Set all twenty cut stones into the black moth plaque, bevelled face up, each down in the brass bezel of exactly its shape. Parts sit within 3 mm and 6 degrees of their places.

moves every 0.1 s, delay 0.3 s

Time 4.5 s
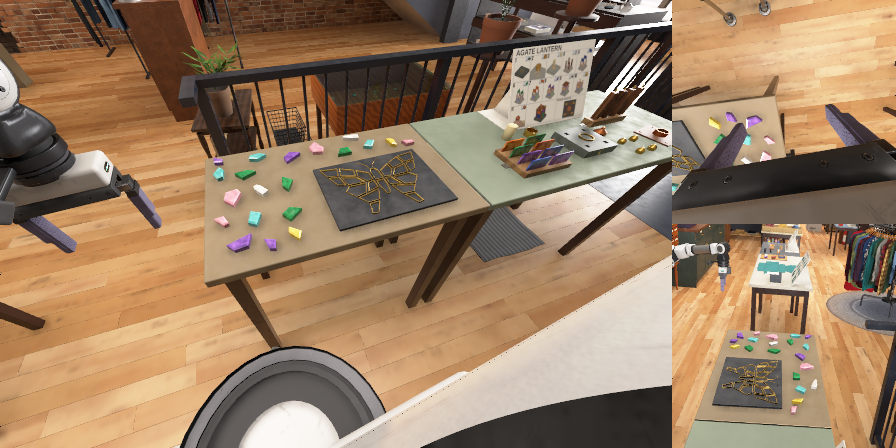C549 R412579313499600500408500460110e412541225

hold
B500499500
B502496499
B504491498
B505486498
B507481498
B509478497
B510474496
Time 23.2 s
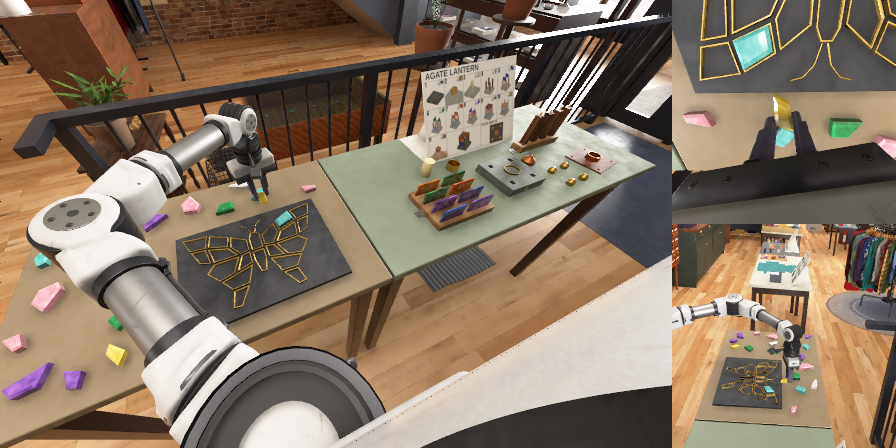C549 R440628383500600501422500438023e417564296

R465500451499494499500
R466501452499495499500
R467501454499495500500
R469502457500495500500
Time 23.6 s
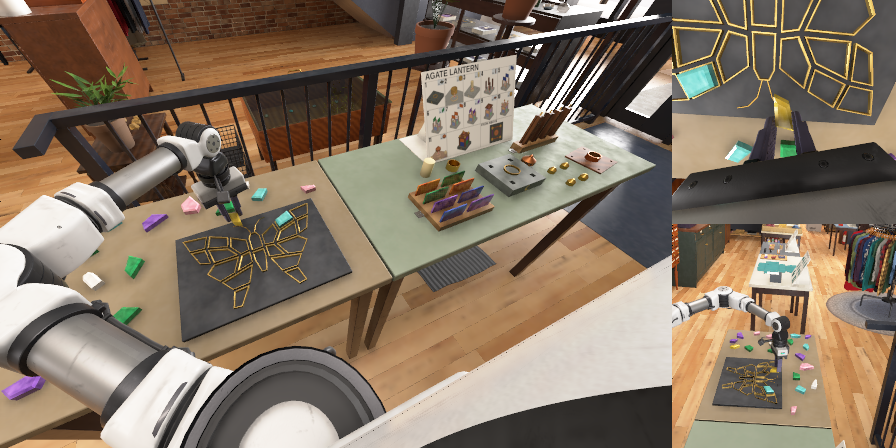C549 R426628362500600501427500432023e407562274

R477502467500496500500
R485503479
R493505491499499500500
R498507498
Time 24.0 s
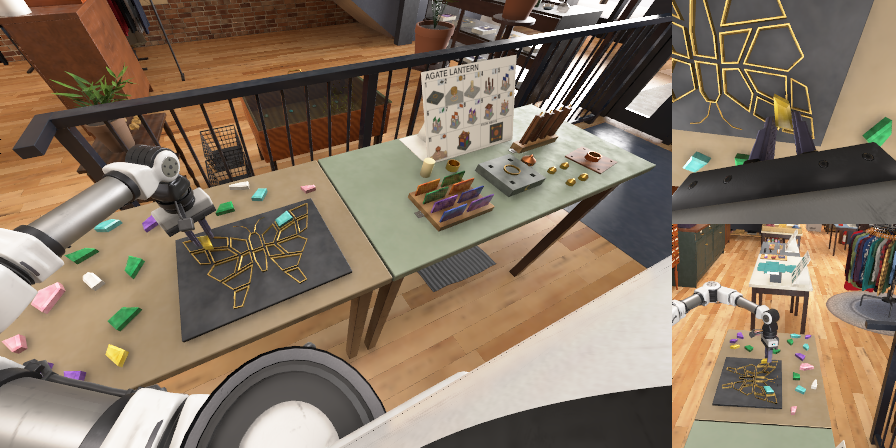C549 R413628345500600501432501427023e404561255

R500507500
R500505500
hold
hold
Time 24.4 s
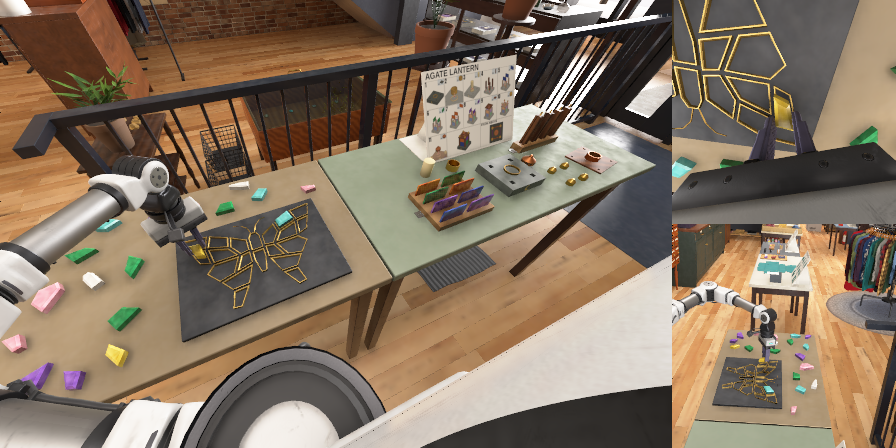C549 R411631342500600500433500426023e403562253

R500500500
hold
R500501500
R500505500
R500509500
R500511500
R500510500
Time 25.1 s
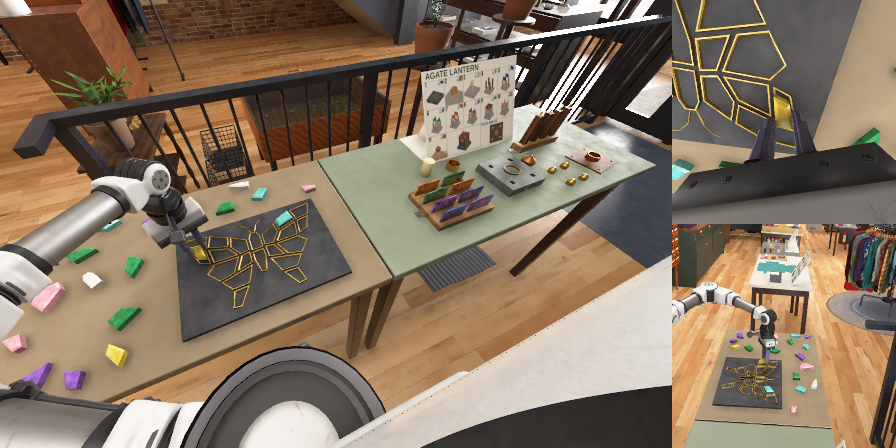C549 R411632342500600500433500426023e403563253

R500506500
R500503500
hold
hold
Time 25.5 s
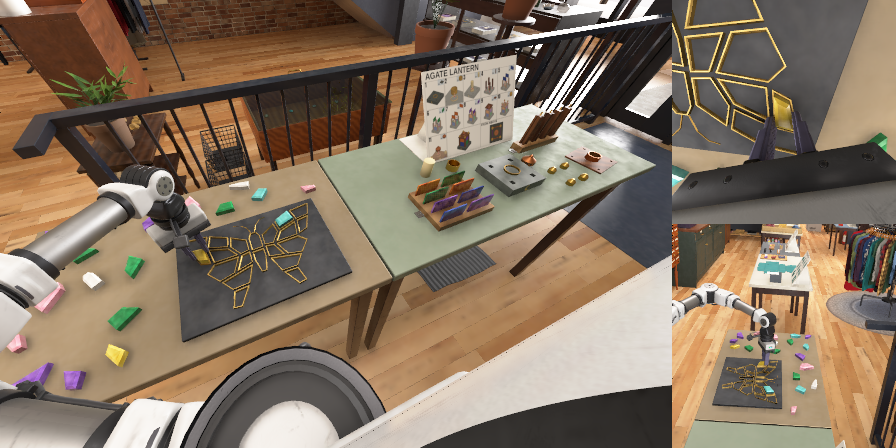C549 R411636342500600500433500426023e403565253

R500503500500501500510
R500503500500501500507
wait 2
R500500500
hold
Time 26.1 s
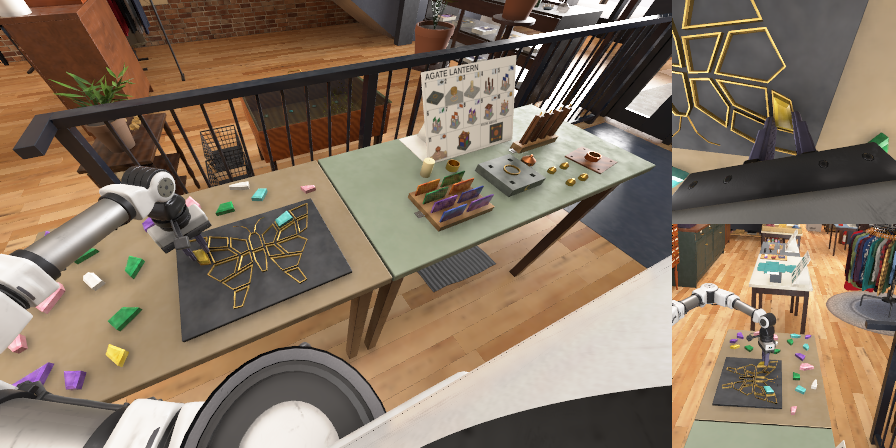C549 R411636342500600500432500427030e403565253

hold
hold
R500490500
R499482499500499500500
R495484493500496500500
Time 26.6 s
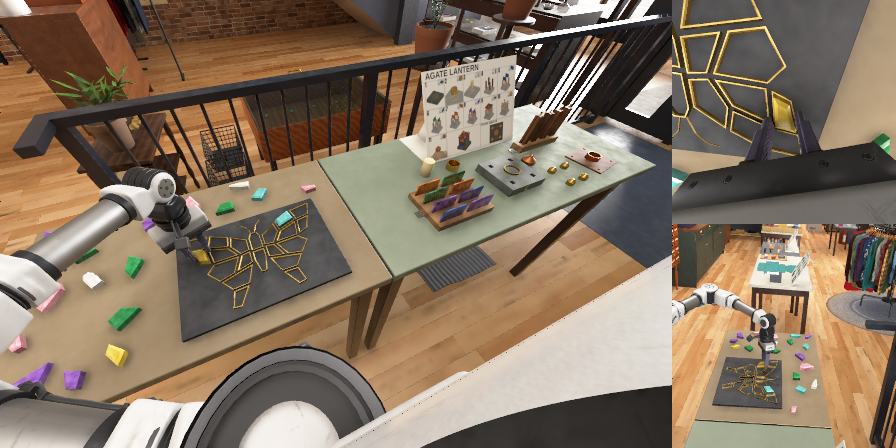C549 R411636342500600500432500427030e403565253

R488491484500491500537
R477494469500484500500
R467493456500477499500
R461495448500473499500
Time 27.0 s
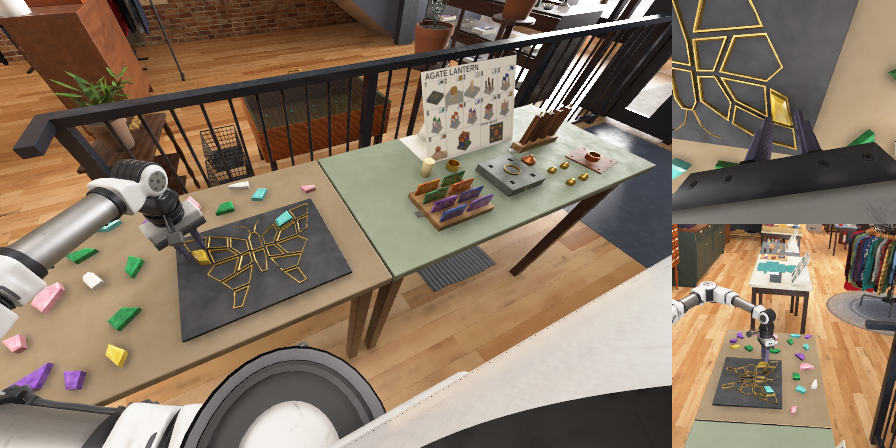C549 R409631339500600500437500422030e403562249

R460500446500471500500
R461504447499471500500
R463506451499474500500
R472507463500481500500
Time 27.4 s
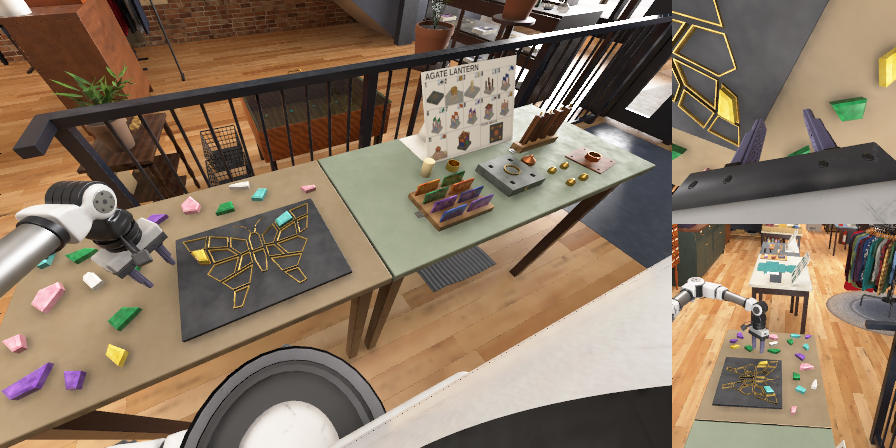C549 R394629318500600501470501405067e406560229

R483506477500488500500
R492506489500494500500
R497506497
R500504500
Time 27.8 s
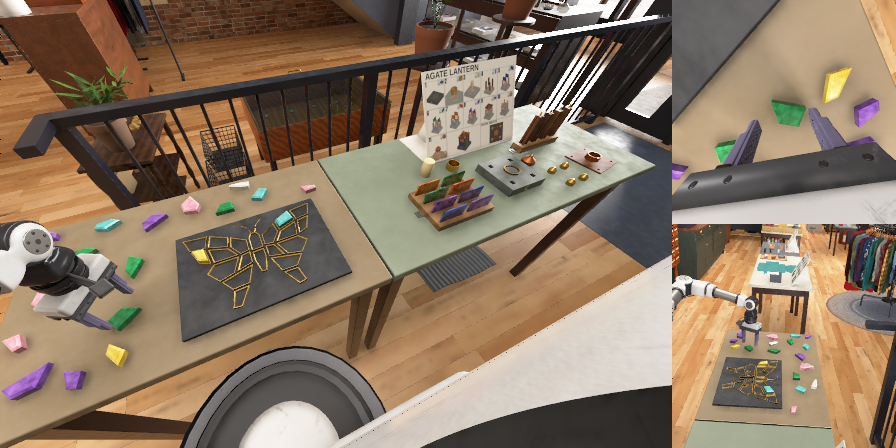C549 R382631302501600501499501400067e409560217

hold
hold
hold
R501506501
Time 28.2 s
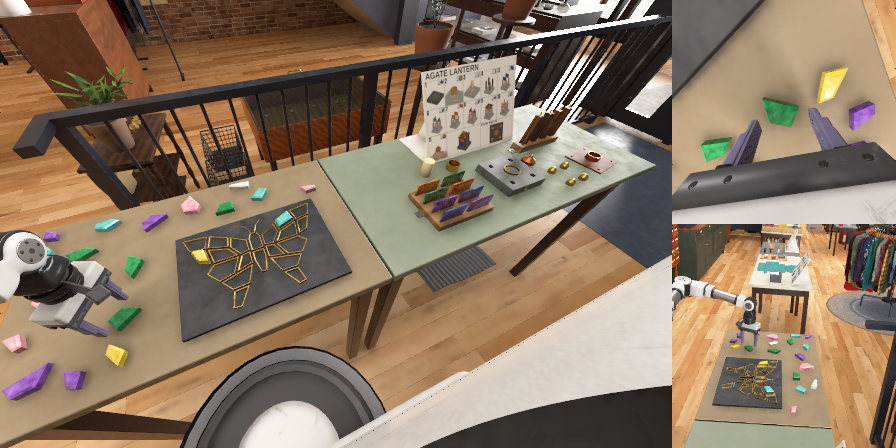C549 R381633301500600501501501400067e409561216

R502513501499501500500
R502515501
R500511500
R500506500
hold
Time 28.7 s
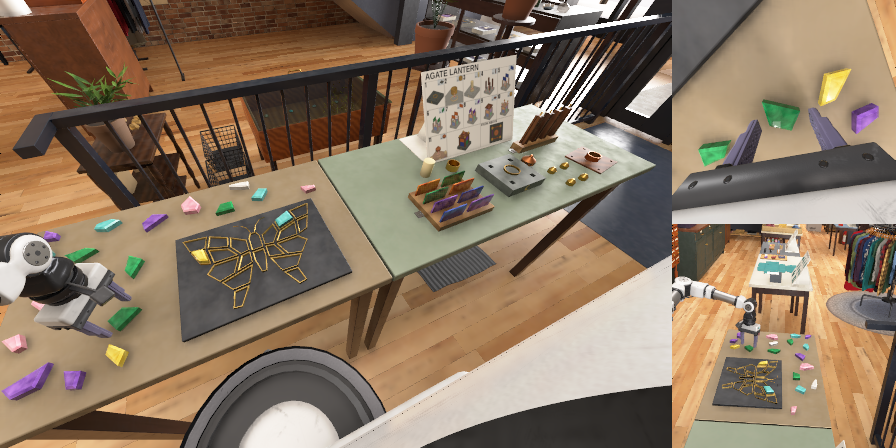C549 R381637301500600500500500400067e408563217

R500500500
R500500499500500500469
hold
R500500500
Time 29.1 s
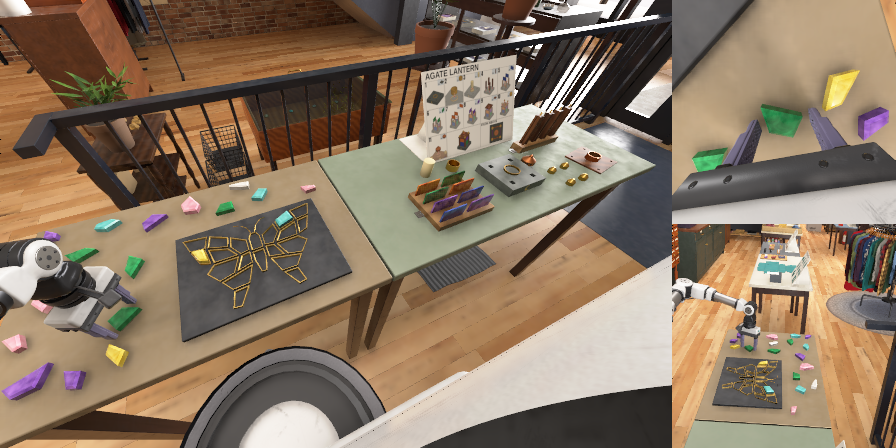C549 R381639301500600500500500400067e408564217

hold
hold
hold
hold
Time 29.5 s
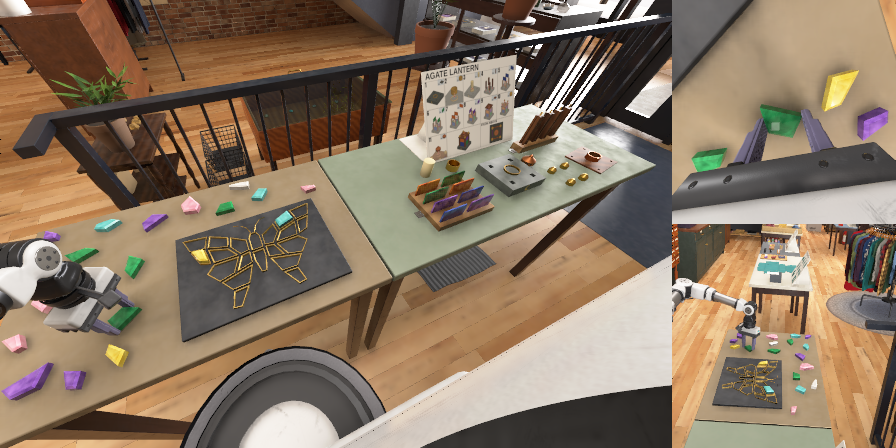C549 R381639301500600500500500400048e408564217

hold
R500492500
R500483501500499500500
R502477504500495501500
R504477509500488500500
R509482518500476500500
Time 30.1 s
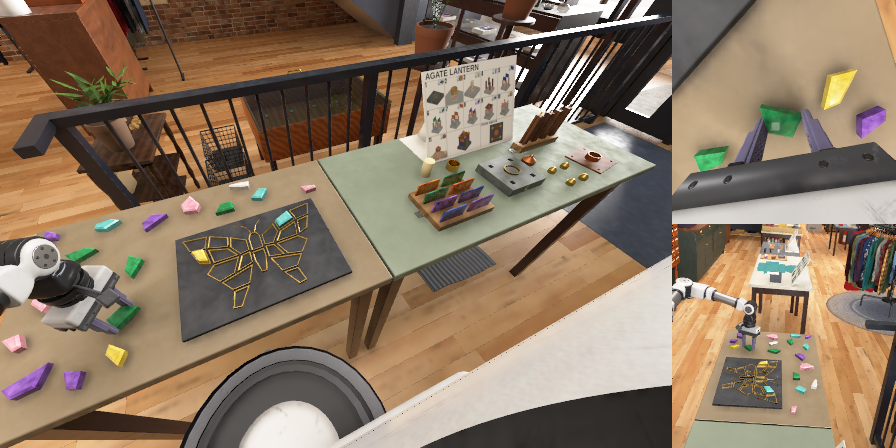C549 R382635301500600500501500400048e409562217

R512489525500466500500
R515495530500461500500
R515498531500459500500
R515499531500458500500
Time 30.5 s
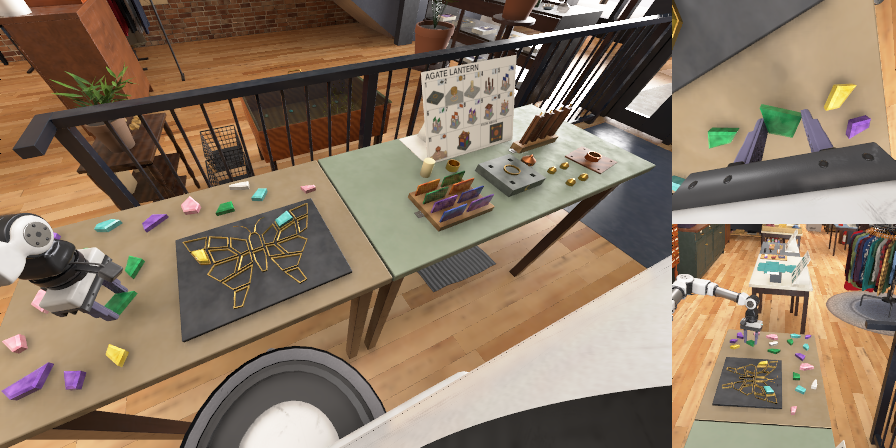C549 R385628308500600500533500406048e408557222

R515500531500458500500
R515500531500458501500
R515500531500458501500
R515499531501458500500
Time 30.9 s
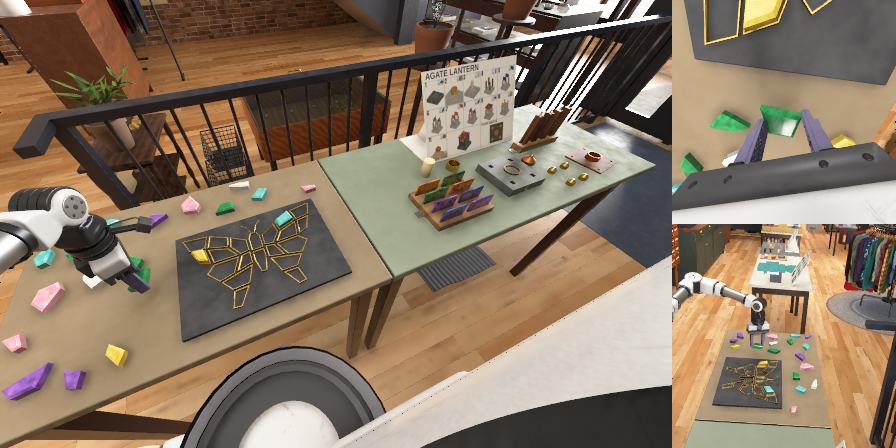C549 R391628322500600500581500442048e406554234

R515500531501458500500
R515500531500458500500
R515500531500458500500
R515501530500459501500
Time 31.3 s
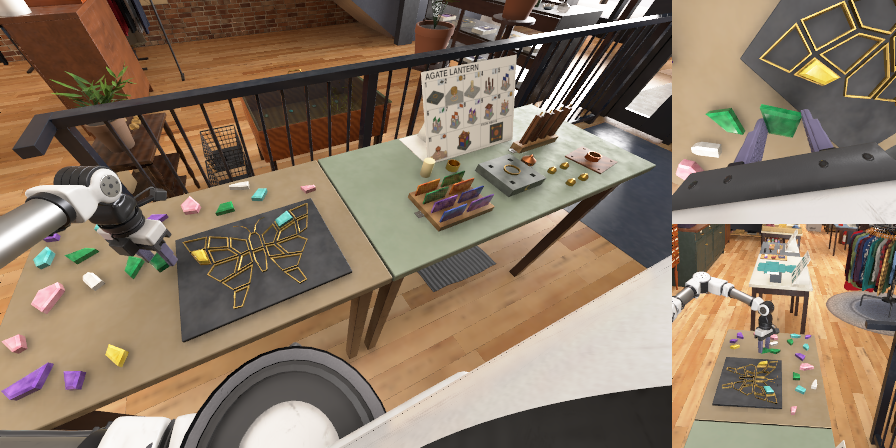C549 R398628335500600500600500500048e406551247

R514502528500462501500
R511502521500471500500
R507502513500482500500
R502504506500492500500
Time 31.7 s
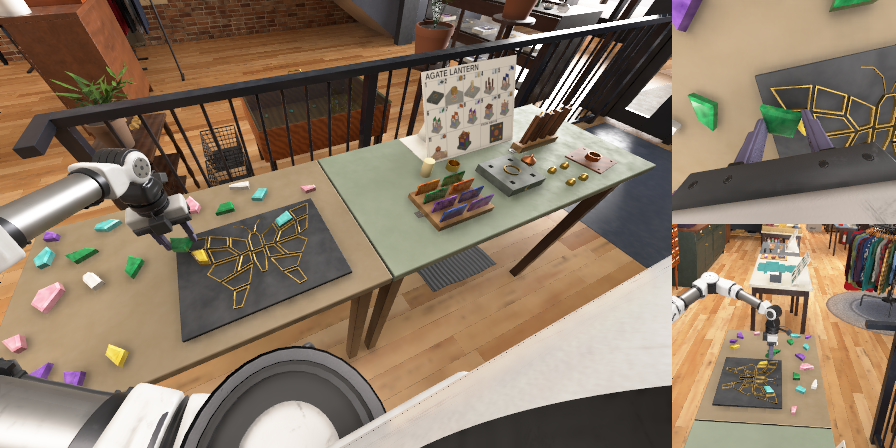C549 R404628348500600500583500556048e407549260

R501507502
R500507500
R500505500
R500502500500499500500
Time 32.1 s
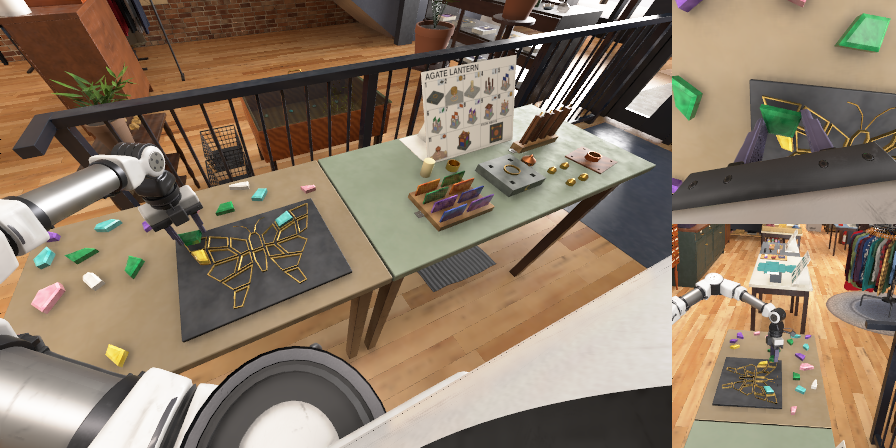C549 R406630351500600500572500569048e408549264

hold
hold
R500504499
R500509499
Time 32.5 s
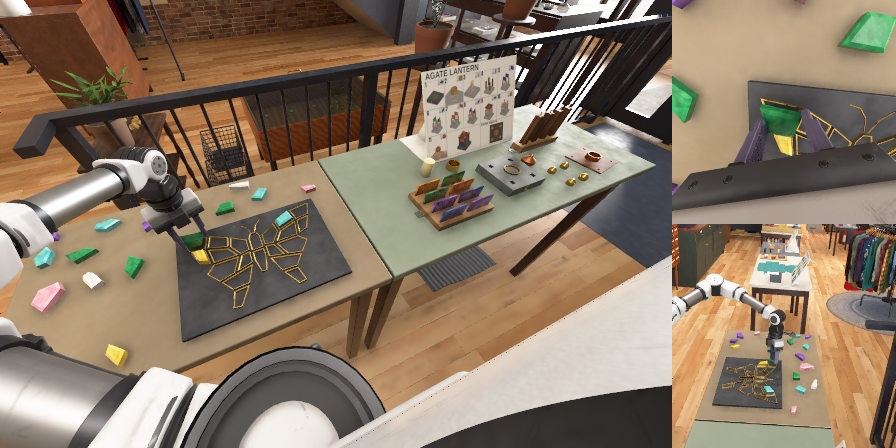C549 R406631351500600500572500570048e408550265

R501512500
R501511500
R500506500
R500502500
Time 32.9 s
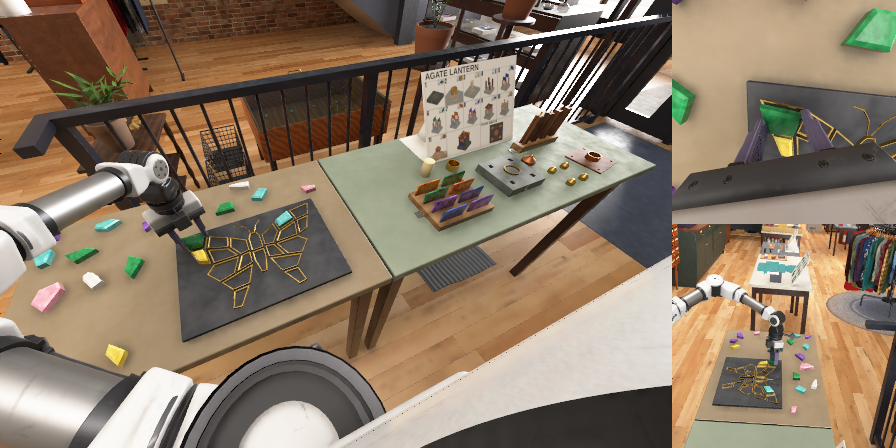C549 R406635351500600500572500570048e407551265

hold
hold
R500502500500501500510
R500502500500501500507
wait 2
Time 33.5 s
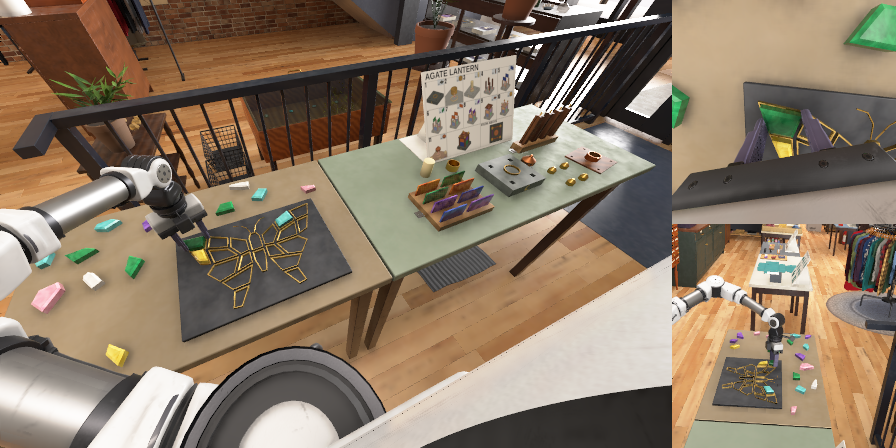C549 R406636351500600500572500569048e407552265

hold
hold
hold
hold
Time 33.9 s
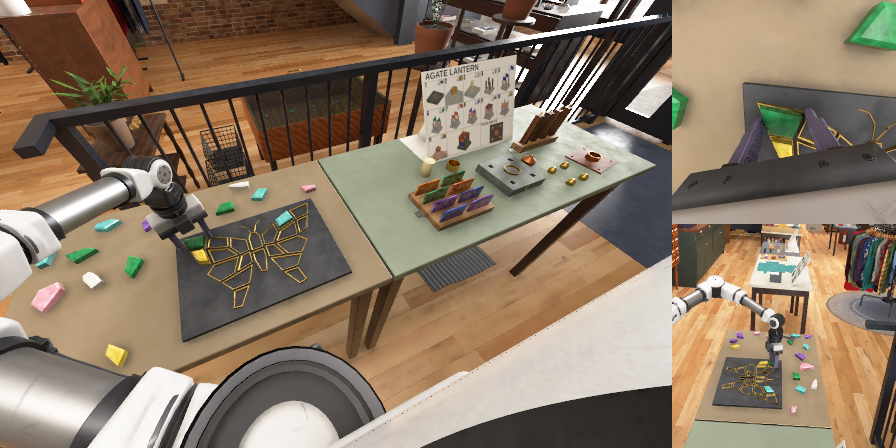C549 R406636351500600500572500569055e407552265

R500490500
R498482500
R492484497500499500500
R483492492500497500488
R467494484500495500500
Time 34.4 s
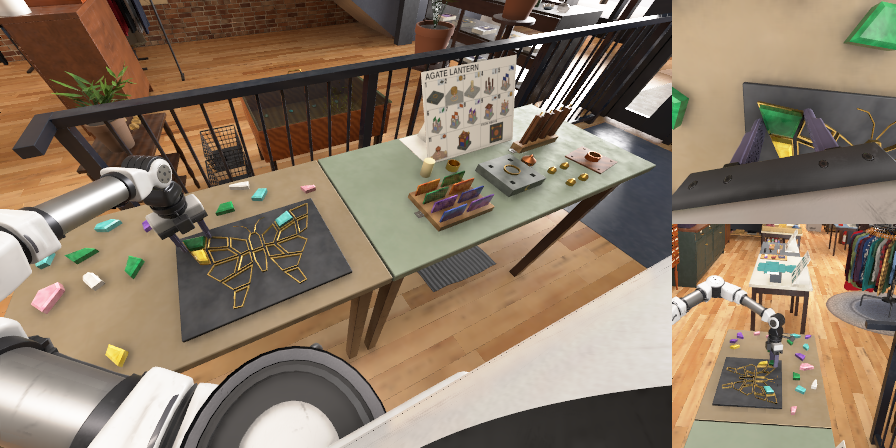C549 R406634351500600500572500569055e407550264

R452493477500494500500
R444495473500493500500
R443499473500493500500
R442501473500493500500
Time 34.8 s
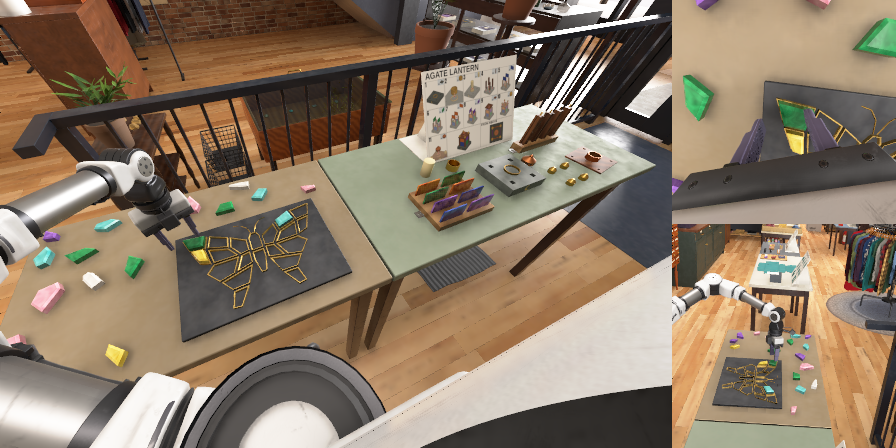C549 R396629346500600500569500573044e407550258

R442502472500493500500
R443504473500493501500
R447506475499494501500
R461506482499495501500
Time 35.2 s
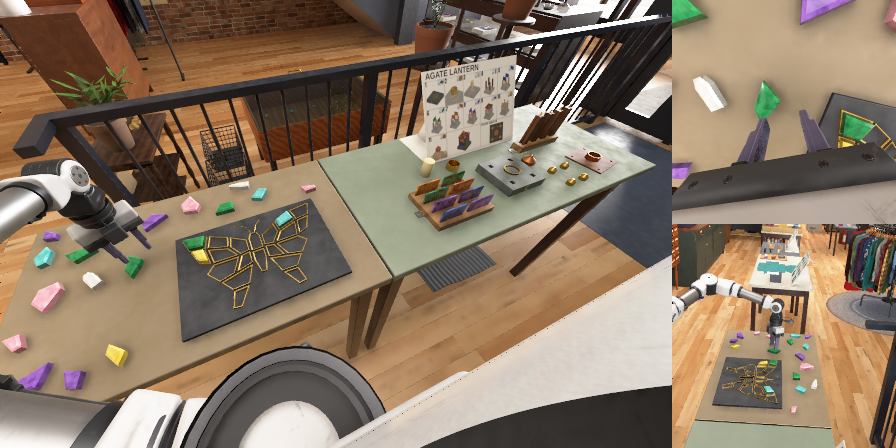C549 R371629335501600500561499579043e405554253

R476506489500497501500
R489505495
R496505498
R500504500
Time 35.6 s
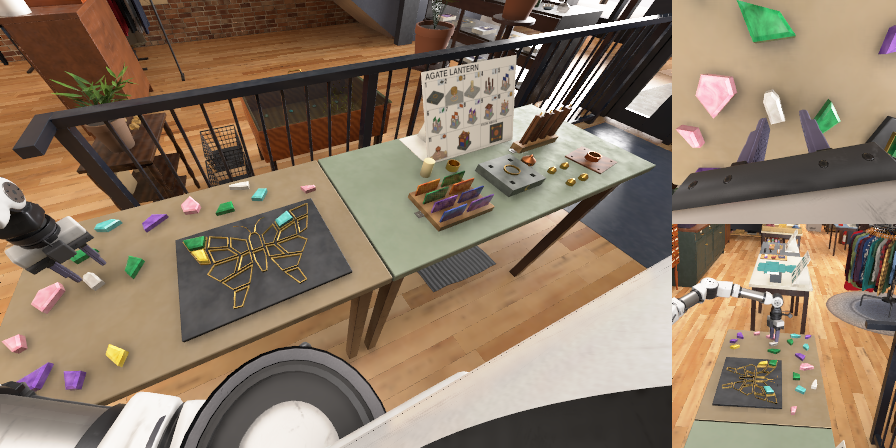C549 R352631325500600500554500584043e404559254

hold
R500500501
hold
hold
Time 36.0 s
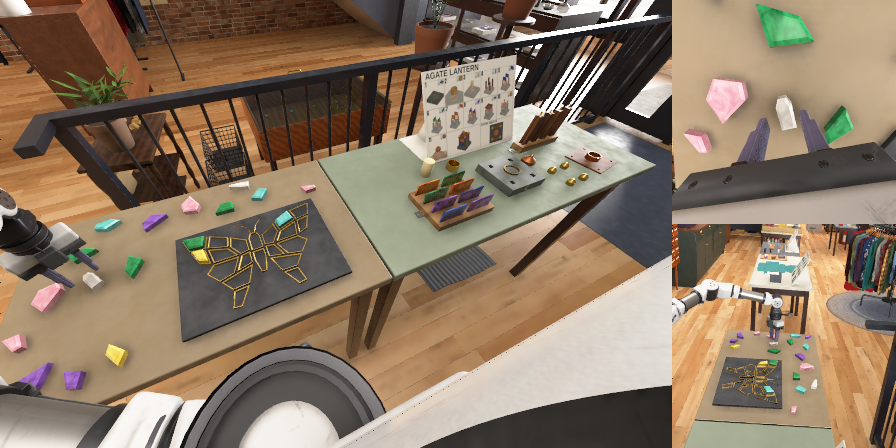C549 R350633324500600500554500584043e404560254

R502507500500499500500
R503513500
R502514500
R500511500
R500506500
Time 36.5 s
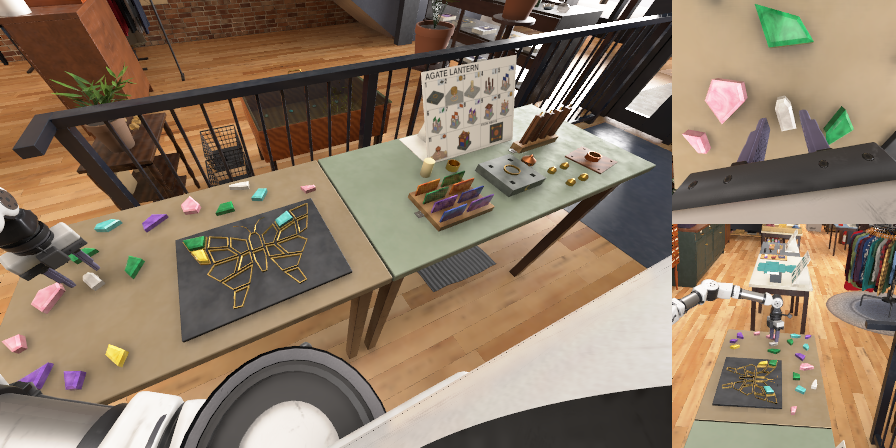C549 R350635325500600500553500585043e404561254

R500502500
hold
R500500500500500500469
hold
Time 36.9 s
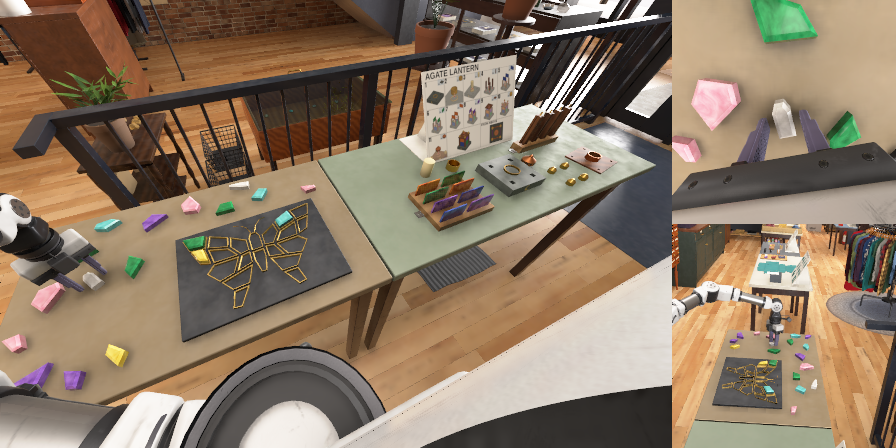C549 R351639325500600500553500585043e403562254

hold
hold
hold
hold
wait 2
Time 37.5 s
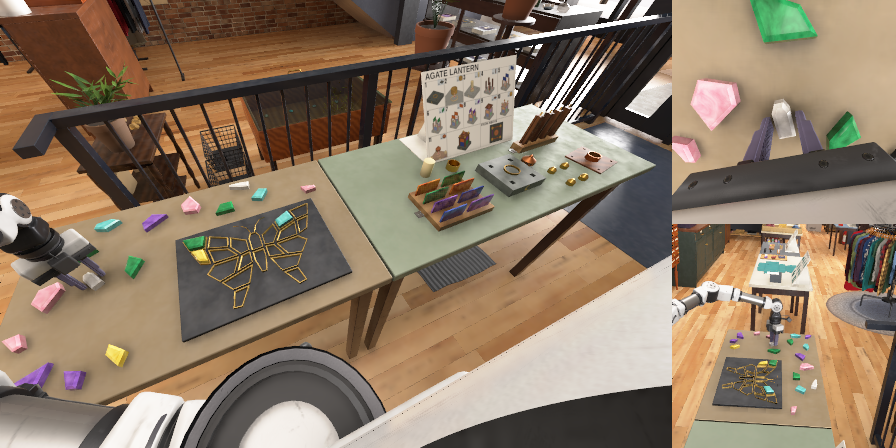C549 R351639325500600500553500585024e403562254

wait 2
R500492500
R501483500
R507477502500501500500
R517477505500503499500
R533482511500506499500
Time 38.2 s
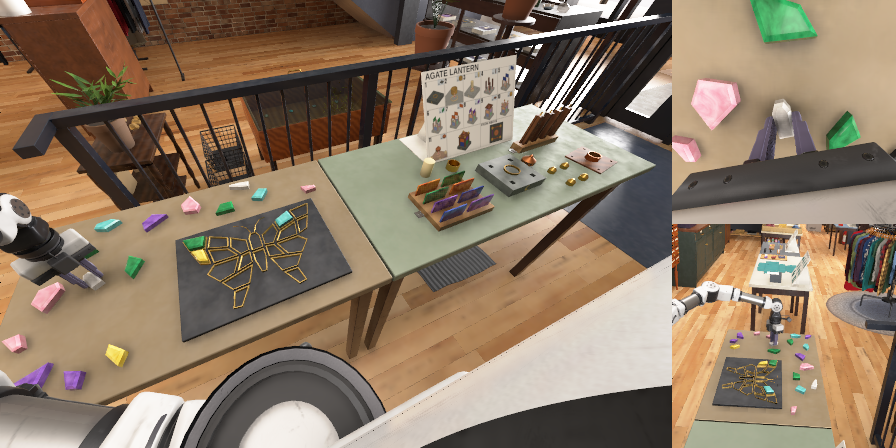C549 R351636325500600500553500585023e404561253

R548489514500508500500
R556495517500510500500
R558498518500510499500
R559500518500510499500
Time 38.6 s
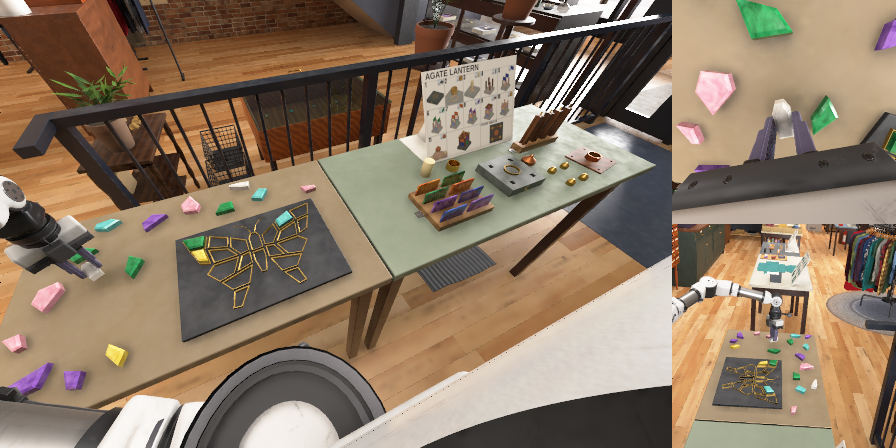C549 R361628328500600500558500581023e405553250

R559500518500511499500
R559500518500511499500
R558500518500510500500
R558500518500510500500
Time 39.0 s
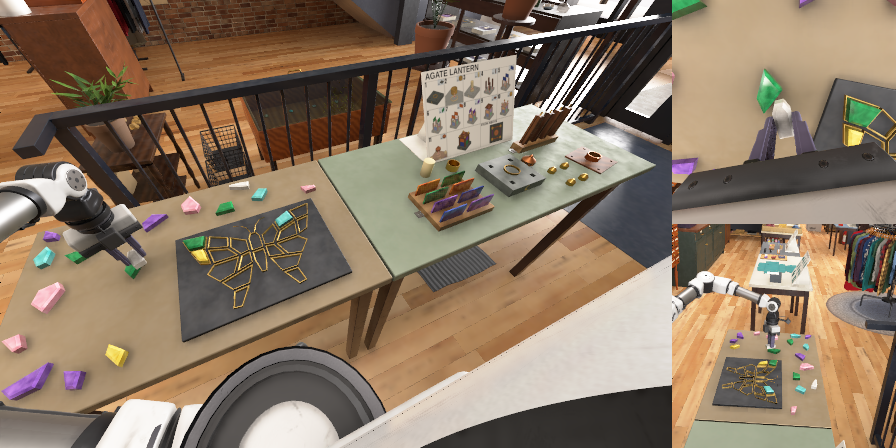C549 R386627335499600500570500572023e406548250

R559500518500511499500e502500519
R559500518500511499500e499511521
R558500518500510499500e500512524
R557501517500510500500e503506528
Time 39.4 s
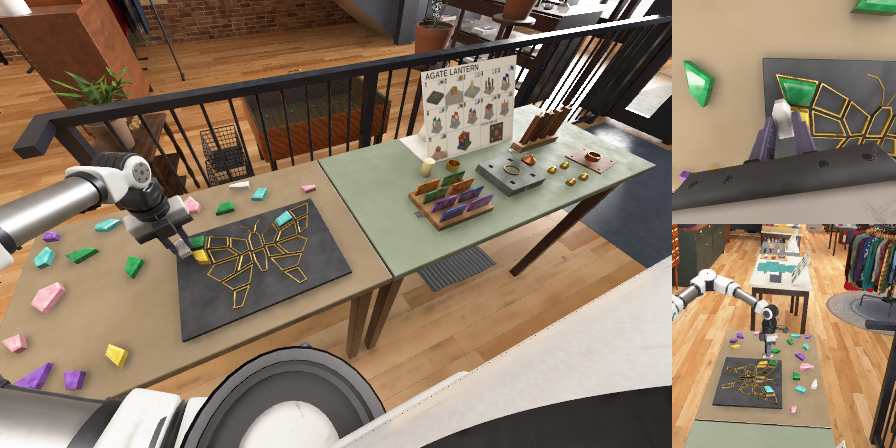C549 R411628343499600500580501560023e408546257

R553502516500510500500
R540502512500507500500
R524502507500504499500
R511505503
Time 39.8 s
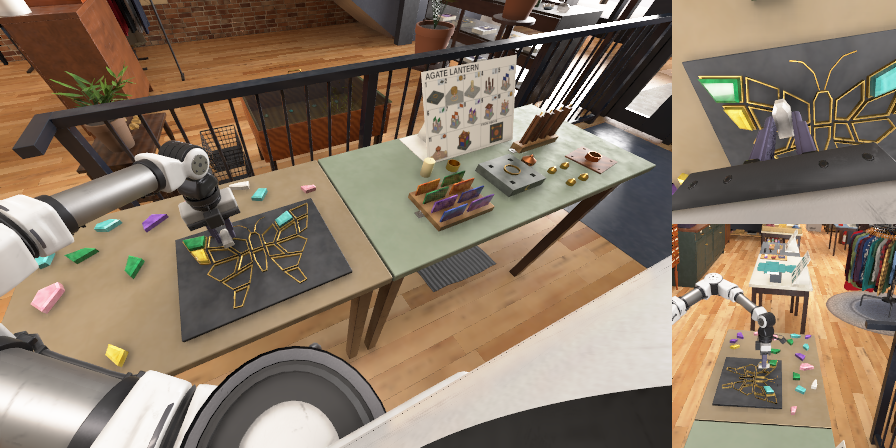C549 R435628351499600500588501547023e409549269

R503507501
R500507500
R500505500
hold
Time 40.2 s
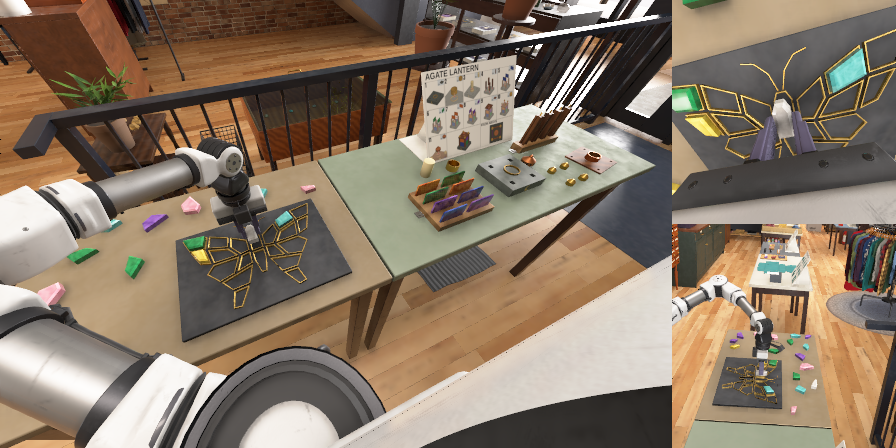C549 R444630354500600500591500542023e410550273

hold
hold
R500504501
R500509502
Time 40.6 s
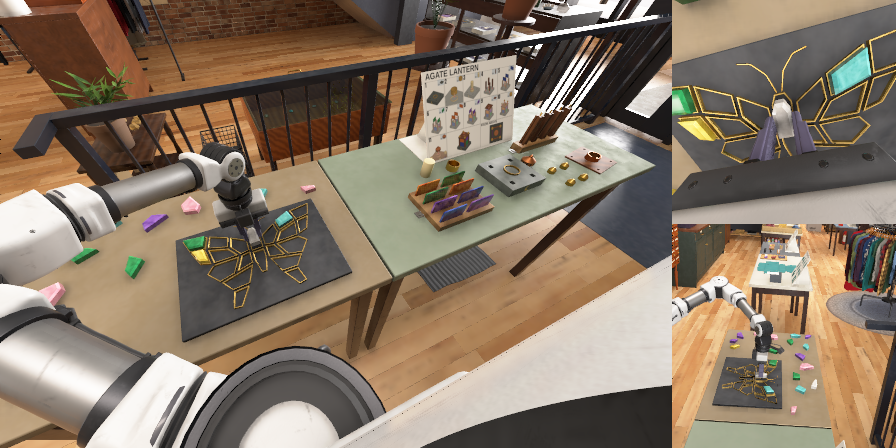C549 R444632353500600500591500542023e410551273

R500512501
R500511500
R500506500
R500502500500501501500
hold
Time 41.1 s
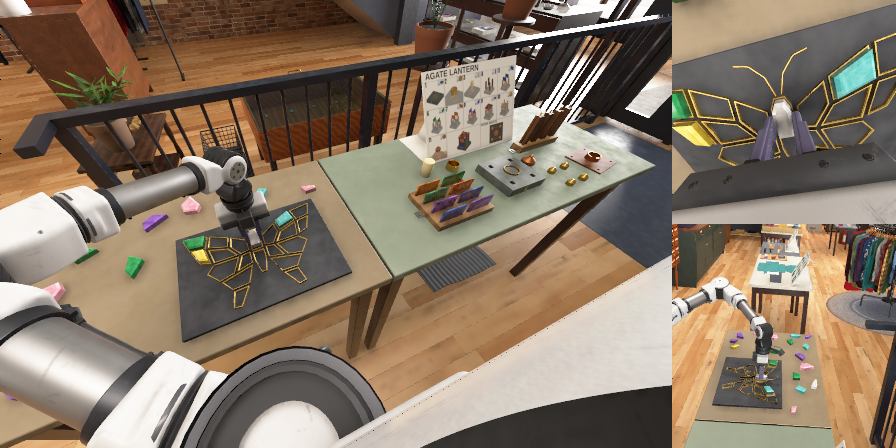C549 R444635354500600500591500542023e409553275

hold
R500502500500500500510
R500502500500500500507
hold
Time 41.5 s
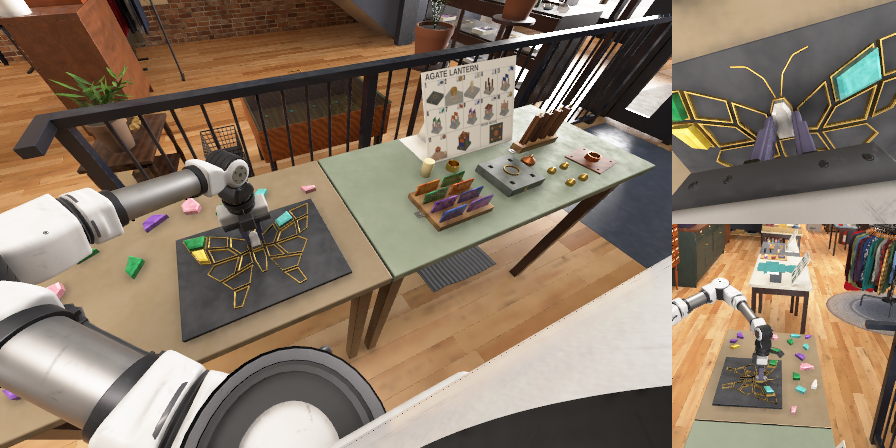C549 R444636354499600500591501542023e409553275

hold
hold
hold
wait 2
R499490500
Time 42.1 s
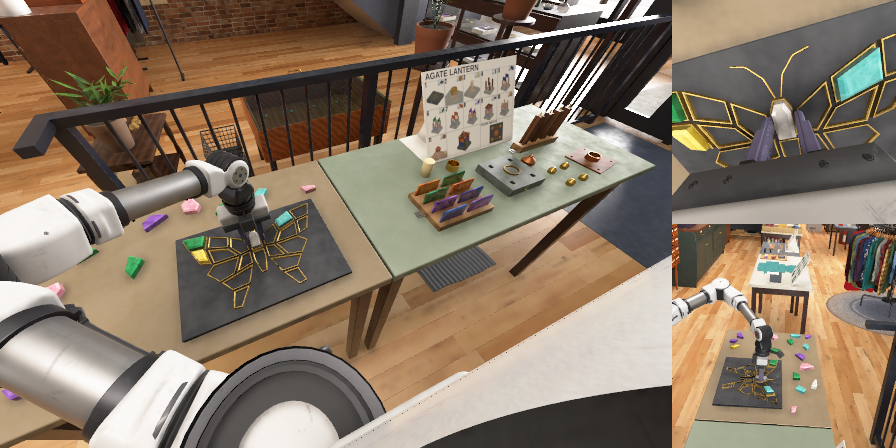C549 R444636354499600500591501542030e409553275

R499482501500499500500
R496484504500495500500
R493492508500489500523
R486495516500479500500
R479494523500470500500
